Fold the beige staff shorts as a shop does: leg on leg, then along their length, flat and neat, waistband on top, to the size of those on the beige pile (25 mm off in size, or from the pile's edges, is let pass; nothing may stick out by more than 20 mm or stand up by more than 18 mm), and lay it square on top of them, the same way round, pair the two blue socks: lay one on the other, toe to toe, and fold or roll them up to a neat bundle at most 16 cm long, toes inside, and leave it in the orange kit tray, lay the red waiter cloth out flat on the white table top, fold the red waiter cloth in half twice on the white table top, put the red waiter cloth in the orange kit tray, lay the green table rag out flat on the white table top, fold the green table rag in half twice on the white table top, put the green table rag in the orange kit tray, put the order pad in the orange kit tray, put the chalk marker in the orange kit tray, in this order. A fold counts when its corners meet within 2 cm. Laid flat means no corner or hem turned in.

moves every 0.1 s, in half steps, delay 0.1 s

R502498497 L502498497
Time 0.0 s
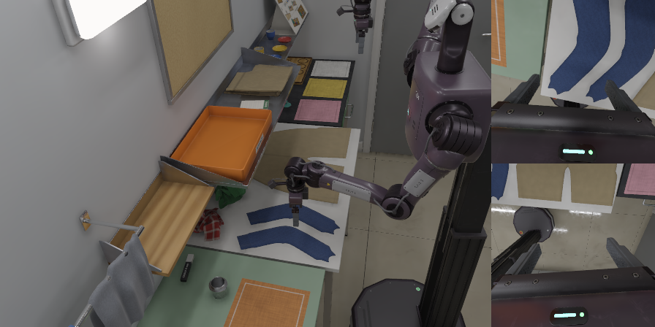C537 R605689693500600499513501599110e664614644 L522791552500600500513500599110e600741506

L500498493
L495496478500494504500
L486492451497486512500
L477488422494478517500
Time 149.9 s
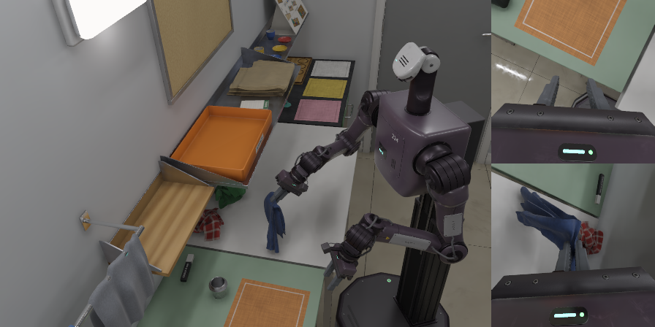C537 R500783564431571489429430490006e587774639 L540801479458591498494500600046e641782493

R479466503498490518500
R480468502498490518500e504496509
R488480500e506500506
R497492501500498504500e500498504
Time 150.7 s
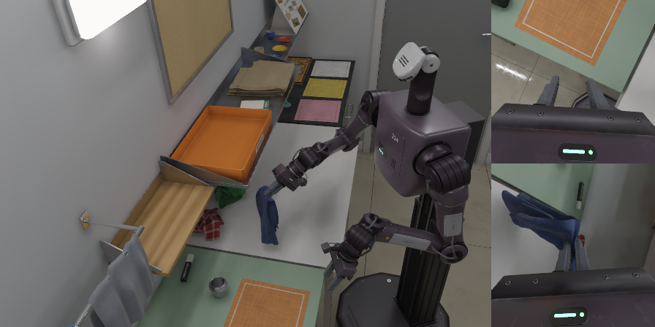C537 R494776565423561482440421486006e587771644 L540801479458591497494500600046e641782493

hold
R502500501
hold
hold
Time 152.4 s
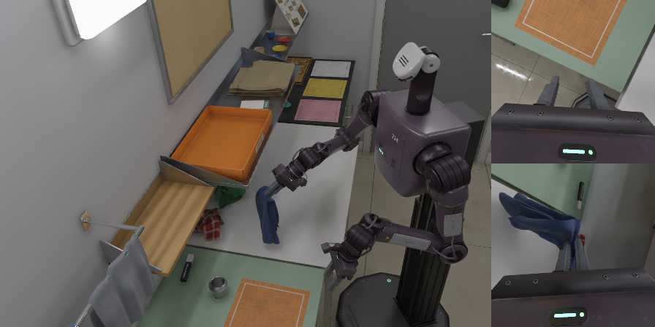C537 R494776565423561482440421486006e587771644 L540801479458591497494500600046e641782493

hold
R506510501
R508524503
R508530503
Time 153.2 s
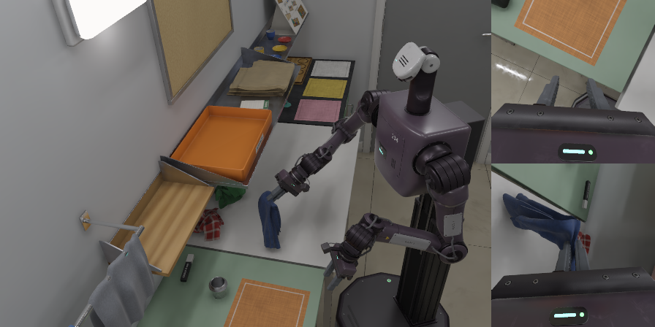C537 R498784566423561482440421486006e586765651 L540801479458591497494500600046e641782493

R530520509
R530520509
R531524510
R535528512501500498500
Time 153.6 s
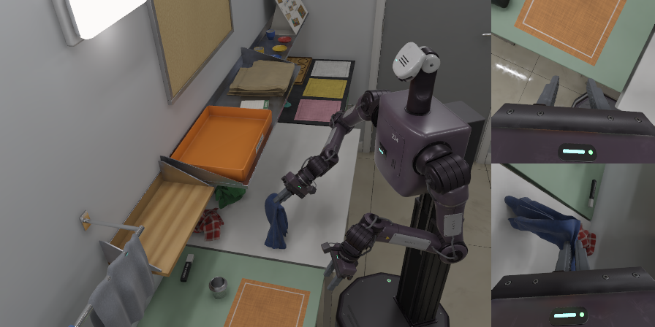C537 R504789568423561482440421486006e584759658 L540801479458591497494500600046e641782493

R539532513502500497500
R542532512500500496500
R544532513
R543534515502500497500
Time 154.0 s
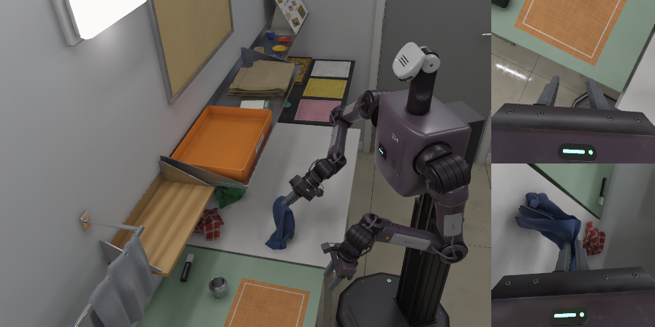C537 R512796571425564483438423486006e585755662 L540801479458591497494500600046e641782493

R541534514502500497500
R542534512500500496500
R541534514500500496500
R541534514502500497500
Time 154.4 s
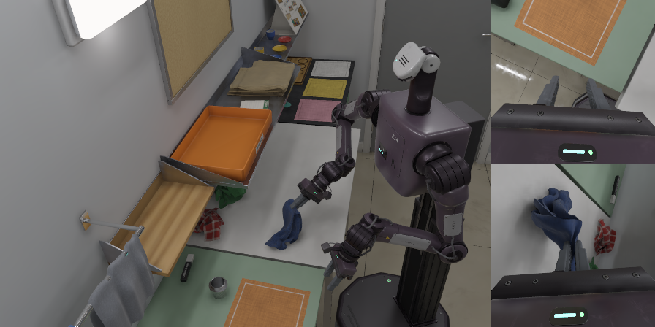C537 R521804574427566483436425485006e587753664 L540801479458591497494500600046e641782493

R541536514502500497500
R542536512502500497500
R541536514502500497500
R541536514500500496500
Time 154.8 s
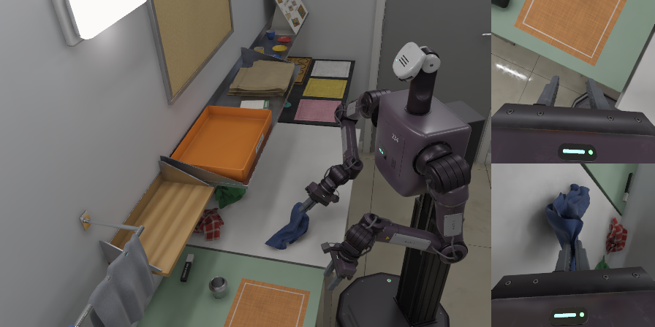C537 R530812577429568484433427484006e590753665 L540801479458591497494500600046e641782493

R541534514500500496500
R541534514503500495500
R541534514503500495500
R532528508
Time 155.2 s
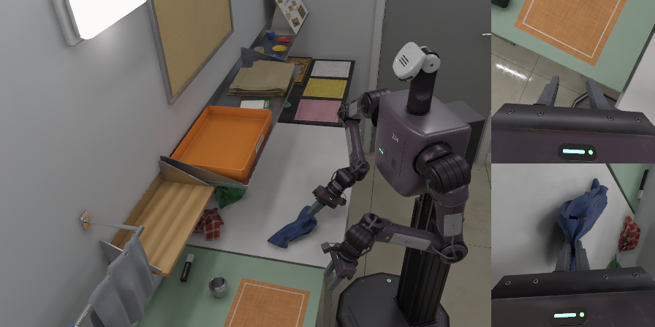C537 R539820580432571485430430484006e594753666 L540801479458591497494500600046e641782493

R526522507501498498500
R522518506500498496500
R519518507
R519518507501500498500
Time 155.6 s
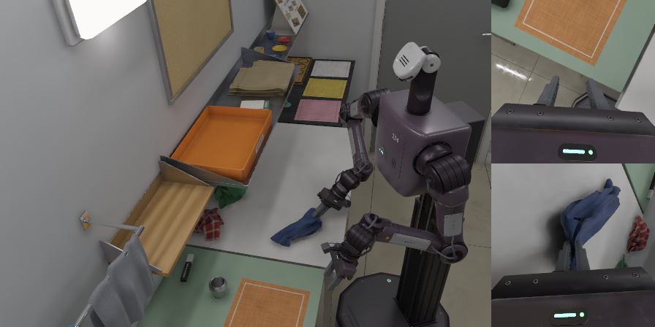C537 R544826582434573484429432483006e596753666 L540801479458591497494500600046e641782493

R520516505502500497500
R515508502
hold
hold
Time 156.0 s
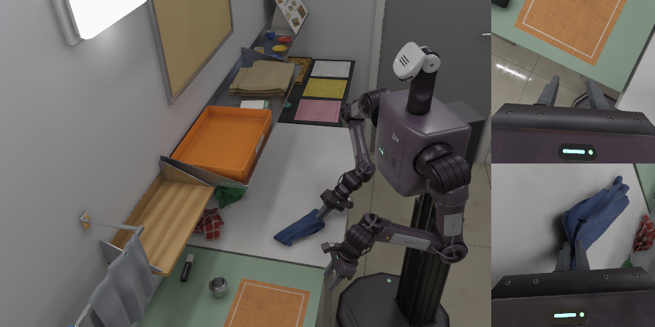C537 R547828583435574485428433483006e597753666 L540801479458591497494500600046e641782493

hold
R498496499500500500525
R497492498
R498492499
R498494499
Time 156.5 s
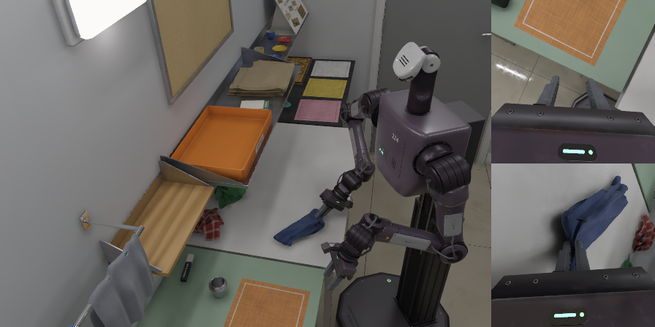C537 R546828583435574485428433483006e597753666 L540801479458591497494500600046e641782493

R498494499
R500494500499500502519
R511486502
R521478504500500500505
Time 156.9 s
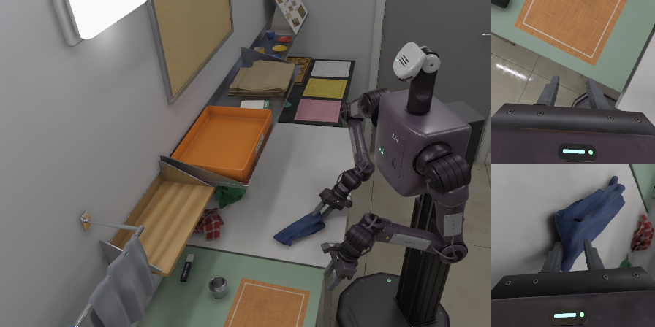C537 R546826583434574485428433483035e597753667 L540801479458591497494500600046e641782493

R524474503
R523474505500500500504
R523474505
R521476504501500498505
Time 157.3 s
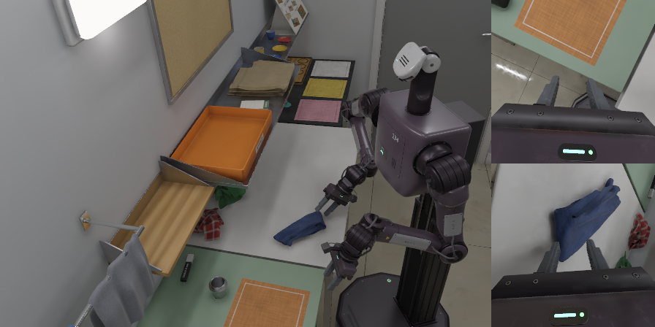C537 R551821584435574484428433483044e598751668 L540801479458591497494500600046e641782493

R503478495504496490500
R484480488507492485504
R478482486508490484500
R482484484505490484500
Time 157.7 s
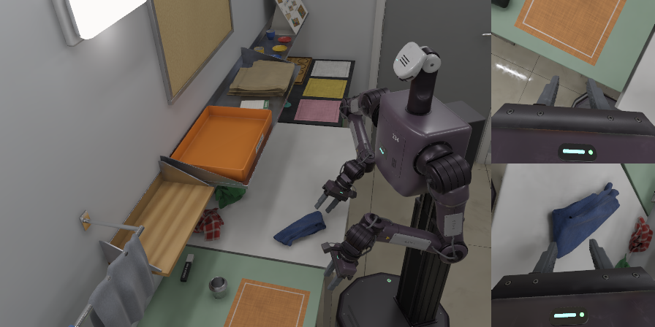C537 R550816583441580484424439478053e596748670 L540801479458591497494500600046e641782493

R485484486504492486505e488464519
R489484484503494488500e507482511
R494488491504494490500
R496490488504494490500
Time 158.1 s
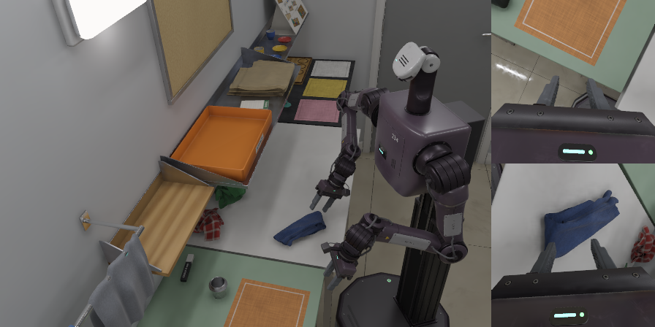C537 R546813580451585484419448472058e594742673 L540801479458591497494500600046e641782493

R495492490504494490500
R495494504505496491500e569570461
R499498509e574554464
Re571536469
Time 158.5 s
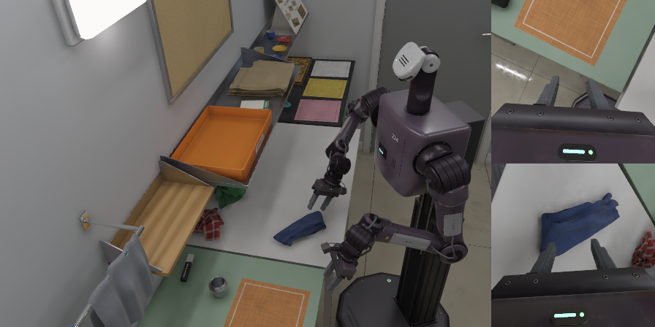C537 R544811579456589485417454468058e604752668 L540801479458591497494500600046e641782493

Re565526472
R503500499e560522471
Re556518471
Re549516469
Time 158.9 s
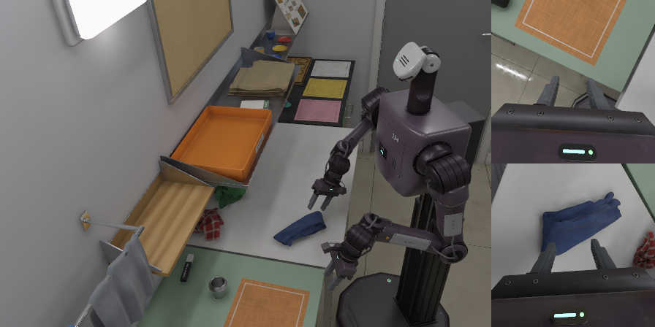C537 R544812580457589485417455468058e619758661 L540801479458591497494500600046e641782493

Re545514469
Re542512467
Re537510467
R500498500500500500504e534510464
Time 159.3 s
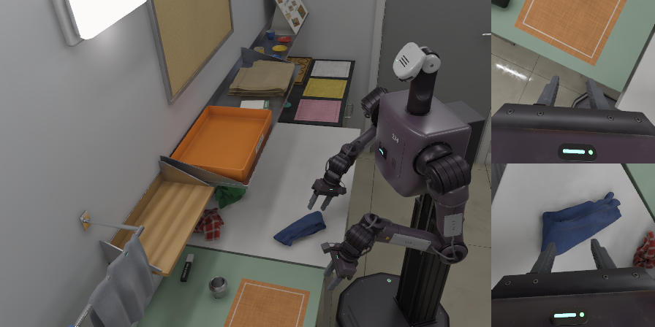C537 R544812580457589485417454468058e630762653 L540801479458591497494500600046e641782493

R493494496503498495500e539530430
R484486492507494488500e535556376
R477480488509490482506e514564349
R475478487510490480500e481556359
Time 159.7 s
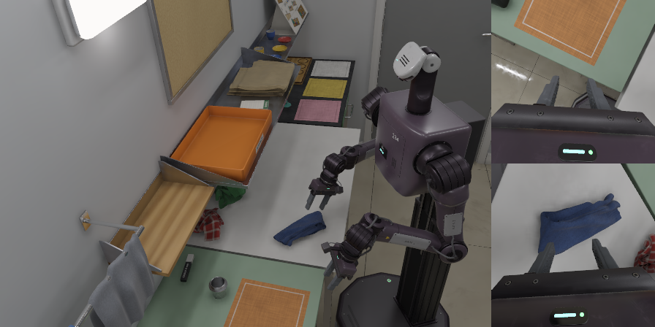C537 R542810579463592487415461464067e639769636 L540801479458591497494500600046e641782493

R476478485508490479505e454544389
R477478488508488479500e437536416
R484482492506492483500e445524445
R492490497503496492500e472510478
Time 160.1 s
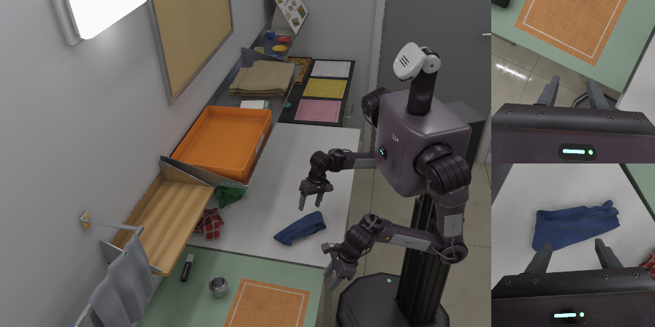C537 R536805575479597490414477455072e630779610 L540801479458591498494500600046e641782493

R500496500e493502496
hold
hold
R494526494504498493500
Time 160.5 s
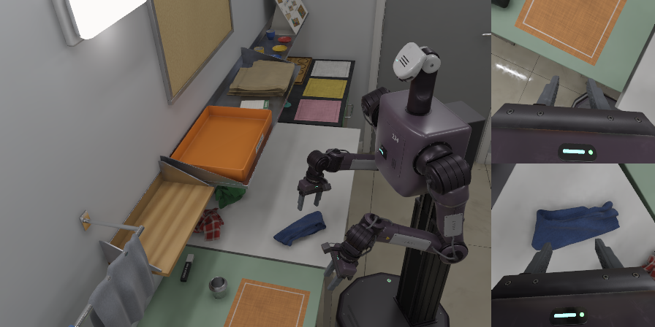C537 R536805575481598490414479453072e627780607 L541801479458591497494500600046e641782493

R486552489508496486500
R481560486509494485500
R483558485509494485500
R485558486509494485500
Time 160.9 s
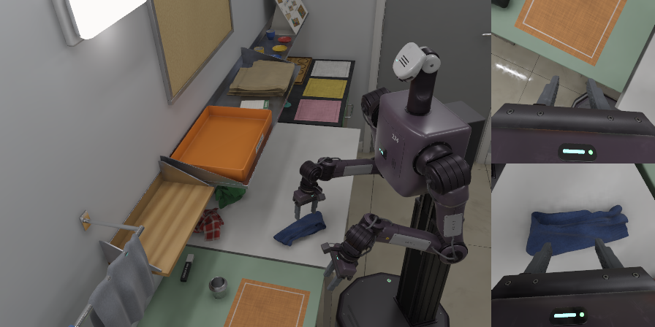C537 R532816572491600495414490449072e620782607 L540801479458591498494500600046e641782493

R486554489508494486500
R493542493
R498530499501500498500
R503524502
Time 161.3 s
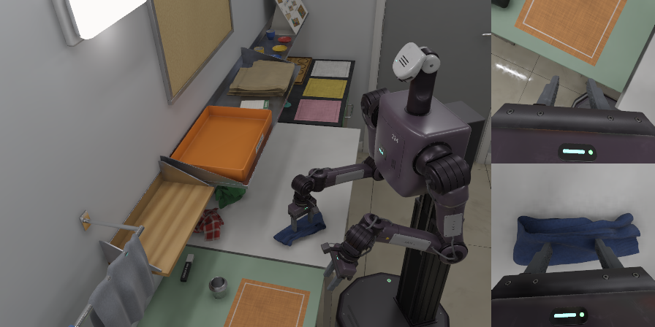C537 R530826570500600500416500447072e612783606 L540801479458591498494500600046e641782493

R502524501
R502520501
R502516501
hold
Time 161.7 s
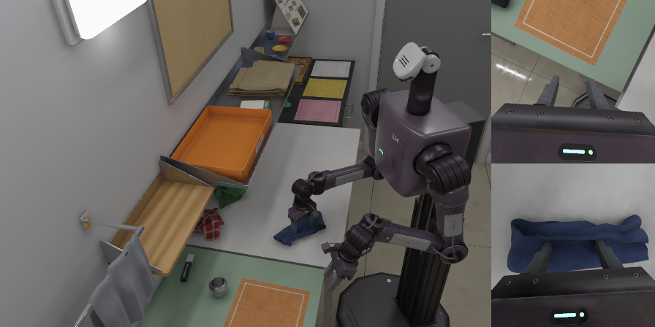C537 R530831570500600500415500447071e612783607 L540801479458591498494500600046e641782493

hold
R502506501
hold
R502506501498500499490
R502506501498500499490
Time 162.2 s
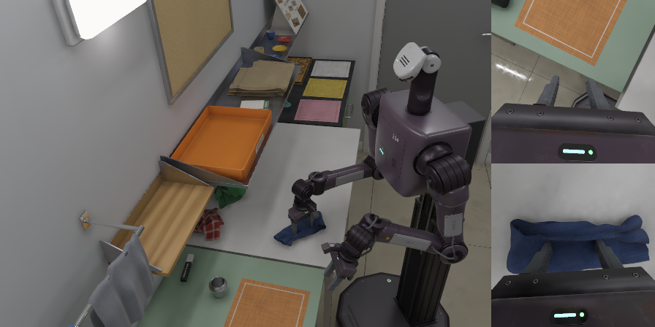C537 R530831570500600500415500447071e612783607 L540801479458591498494500600046e641782493

R502506501500500500490
hold
R502506501500500500493
hold
hold
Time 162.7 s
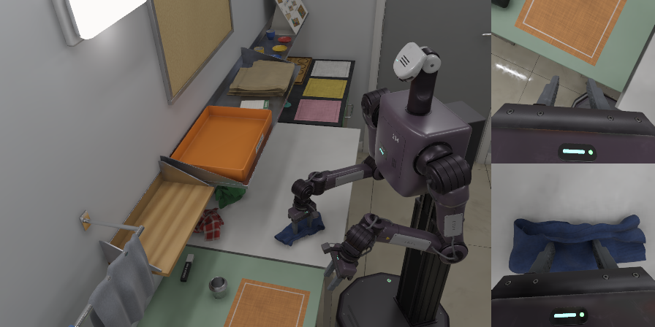C537 R530831570500600500415500447062e612783607 L540801479458591498494500600046e641782493

R503506502500500500504
R503506502500500500505
hold
R503506502500500500490
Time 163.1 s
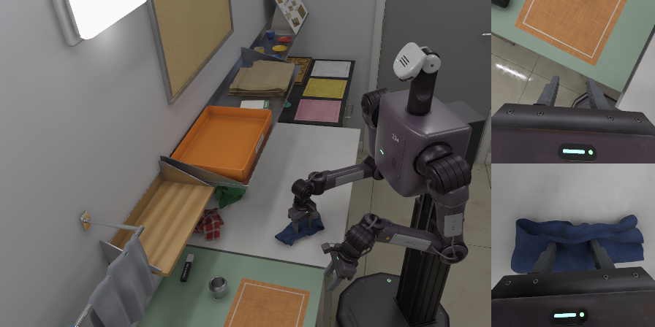C537 R530831570499600500415499447056e612783607 L540801479458591498494500600046e641782493

hold
hold
hold
R502506501500500500492
hold
